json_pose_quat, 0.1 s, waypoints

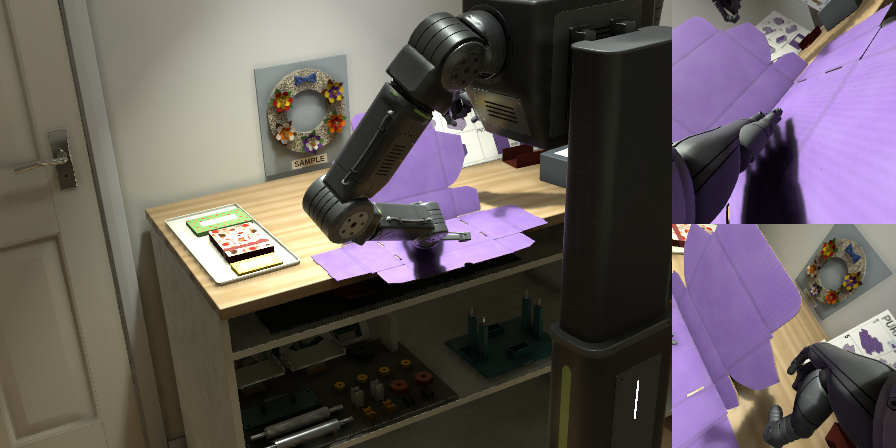R 512 -201 1044, -28 -7 -96, 93 24 -29, 29, tips 13 11 90, 13 68 92, 5 37 62, -8 34 56, -18 33 50. L 372 29 816, 20 -12 -97, -83 50 -23, 23, tips 47 -87 63, 22 -119 82, 4 -127 88, -15 -119 84, -34 -105 70. Base. Camera -881 991 1597, 79 -47 -40, -53 -84 -7
{"right": {"position": [0.512, -0.201, 1.044], "rotation": [0.091, -0.606, -0.782, 0.113], "gripper": 0.029, "thumb": [0.013, 0.011, 0.090], "index": [0.013, 0.068, 0.092], "middle": [0.005, 0.037, 0.062], "ring": [-0.008, 0.034, 0.056], "little": [-0.018, 0.033, 0.050]}, "left": {"position": [0.372, 0.029, 0.816], "rotation": [0.058, -0.490, 0.864, -0.100], "gripper": 0.023, "thumb": [0.047, -0.087, 0.063], "index": [0.022, -0.119, 0.082], "middle": [0.004, -0.127, 0.088], "ring": [-0.015, -0.119, 0.084], "little": [-0.034, -0.105, 0.070]}, "base": [0.000, 0.000, 0.000]}

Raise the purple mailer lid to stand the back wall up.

{"right": {"position": [0.447, -0.231, 1.045], "rotation": [0.054, -0.486, -0.868, 0.090], "gripper": 0.028, "index": [0.013, 0.068, 0.091], "little": [-0.017, 0.033, 0.050]}, "left": {"position": [0.368, 0.030, 0.833], "rotation": [0.052, -0.490, 0.866, -0.091], "gripper": 0.019, "thumb": [0.046, -0.087, 0.062], "index": [0.022, -0.120, 0.082], "middle": [0.004, -0.116, 0.097], "ring": [-0.015, -0.120, 0.082], "little": [-0.034, -0.104, 0.071]}}
